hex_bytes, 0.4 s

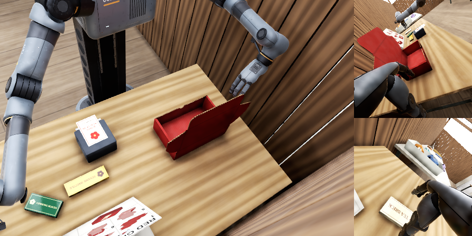R -452 965 142, -1 100 -1, -81 -1 -59, 95, tips 16 -10 123, 28 99 126, 6 104 124, -18 104 121. L 406 920 755, 0 100 1, 69 -1 73, 87, tips 17 5 124, 28 -98 125, 6 -99 124, -17 -99 121. Base. Camera 1055, 12 84 52, 99 -14 0

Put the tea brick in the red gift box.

8138038C28008008001637FF87780E7FE7B08098007B18008077A78018008057FB800800800167800800800800800800800800800800800800800800800
